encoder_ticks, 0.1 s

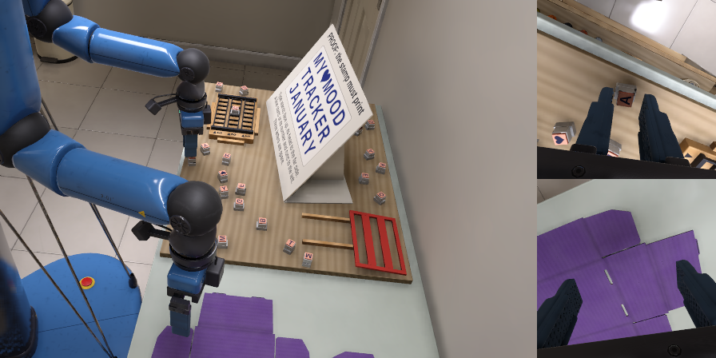R joints 43 -9 109 0 -100 -13, 300 -420 127, 0 0 -100, 50 87 0, 94. L joints -28 -1 90 0 -89 23, 387 53 67, -1 0 -100, 9 100 0, 28. Torso joints 831. Base. Camera 198 -880 839, 30 68 -67, 95 -30 12
2537,1947,3287,2049,911,1899,94,1729,2038,3072,2048,1030,2309,28,831,0,0,2048

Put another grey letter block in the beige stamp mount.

2536,1947,3287,2049,911,1900,94,1727,2043,3026,2045,1075,2312,28,831,0,0,2048
